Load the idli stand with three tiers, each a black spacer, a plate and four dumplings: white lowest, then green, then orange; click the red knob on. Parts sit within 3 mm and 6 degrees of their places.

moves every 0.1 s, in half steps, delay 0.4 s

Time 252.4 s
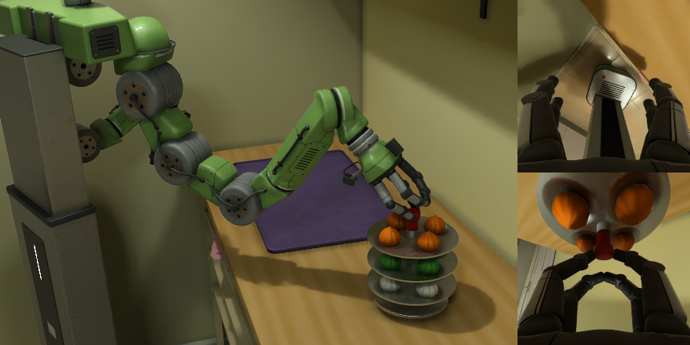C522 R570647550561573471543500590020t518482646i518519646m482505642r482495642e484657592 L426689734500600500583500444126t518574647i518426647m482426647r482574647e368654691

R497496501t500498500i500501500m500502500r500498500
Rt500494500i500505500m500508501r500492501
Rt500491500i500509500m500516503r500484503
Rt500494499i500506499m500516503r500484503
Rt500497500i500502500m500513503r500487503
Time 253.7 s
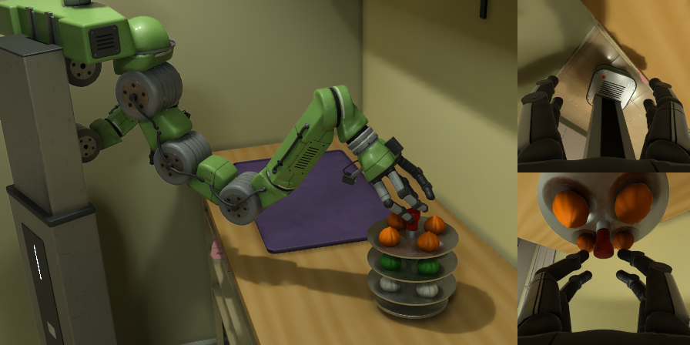C522 R570647550561573471543500590042t518471647i518529647m482529646r482472646e484657592 L426689734500600500583500444126t518574647i518426647m482426647r482574647e368654691

R438456544
R428468550
R431474549
R444484540
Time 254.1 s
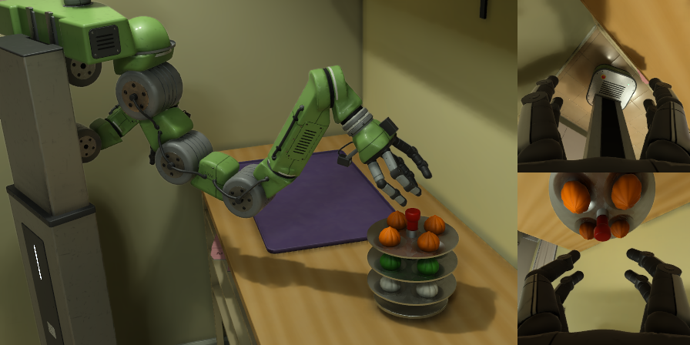C522 R566636553562573470543500590068t518458647i518542647m482542646r482458646e486652591 L426689734500600500583500444126t518574647i518426647m482426647r482574647e368654691

R460490528
R478494514
Re485492508 Le500502500
hold
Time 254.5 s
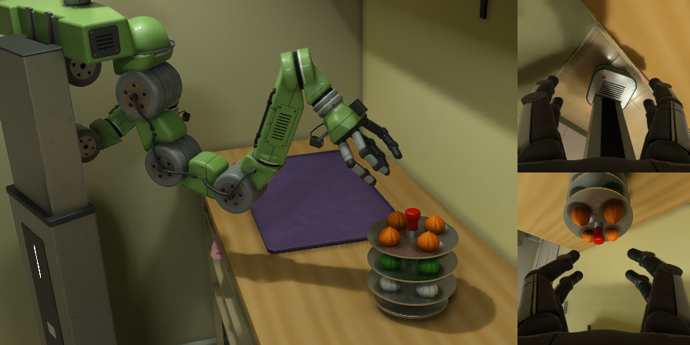C522 R553629562562573470543500590069t518458647i518543647m482543646r482457646e481651595 L426689735500600500583500444126t518574647i518426647m482426647r482574647e368654691

hold
hold
hold
hold
